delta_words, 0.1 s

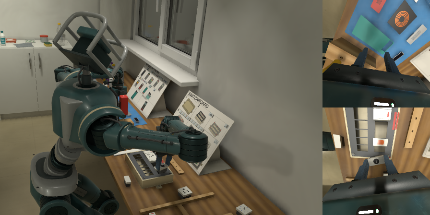R 68 717 1086, -8 99 9, 77 0 64, 44. L -204 697 1635, 0 100 0, 66 0 75, 48. Base. Camera 814, 3 38 92, 100 -9 0

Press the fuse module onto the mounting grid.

R left 2 down 2 away 22 tipaway 1 cw 13 close 11 L right 0 B500500500
